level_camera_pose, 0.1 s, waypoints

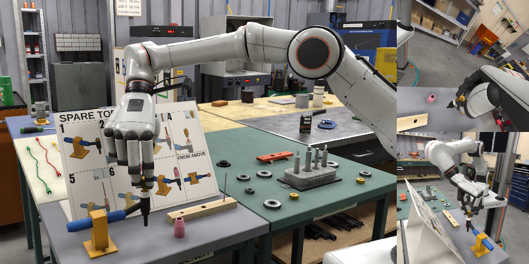R -119 313 781, 1 100 -2, -4 -2 -100, 8, tips 22 51 177, 34 80 179, 9 81 178, -14 60 80, -31 59 73. Base. Camera 459, 0 25 97, 100 -1 0
R470578445501600498496498400008t500500500i500500500m500500500r500500500l500500500 B500500500

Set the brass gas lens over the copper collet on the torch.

R470579445501600498496498400000t502513496i498492498m500495498l501499501
